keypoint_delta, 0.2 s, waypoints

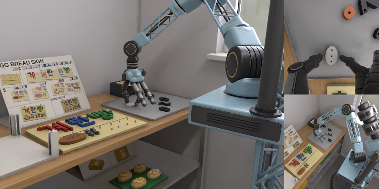R -41 454 1616, 1 100 0, 70 -1 -71, 50, tips 0 -38 176, 30 124 158, 0 35 178, -30 124 158. Camera 490, 1 25 97, 100 -3 0

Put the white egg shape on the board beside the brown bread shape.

R499509500504501496498501503t500501500i500502499m500499500r500501499
